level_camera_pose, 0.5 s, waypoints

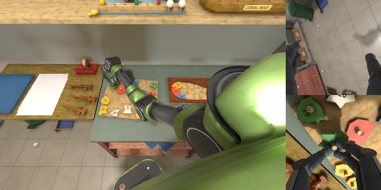R -234 742 607, 0 100 0, 86 0 -51, 3, tips 0 -10 146, 12 13 146, -12 7 146. L -528 817 -217, -43 80 43, 68 60 -42, 126, tips 0 75 145, 12 -74 147, -12 -74 147. Base. Head -32 56. Camera 819, 0 83 56, 100 0 0
R442686402500600500586500449003t500500500i500500500m500500500 L368704196457580543568560458126t500500500i500500500m500500500 B500500500 E500500

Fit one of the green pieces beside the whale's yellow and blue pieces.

R490680399502600498589497455000t500502499i500498499
